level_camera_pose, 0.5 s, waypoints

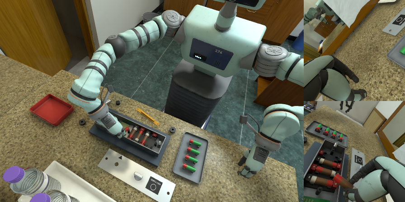R -72 546 270, 16 98 14, 66 0 -75, 4, tips 14 27 104, 14 50 106, 5 38 52. L 338 536 152, 0 100 -1, 43 1 90, 9, tips 13 -24 105, 13 -55 105, 5 -37 63. Base. Camera 646, 6 79 61, 100 -8 0
R482637318516598514566500425004t500500500i500500500m500500500 L585634288500600499543501590009t500500500i500500500m500500500 B500500500

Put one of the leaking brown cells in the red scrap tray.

R449639328519598506524502403000t501506498i500494498m500499501 L585634288500600499543501590010t500501500
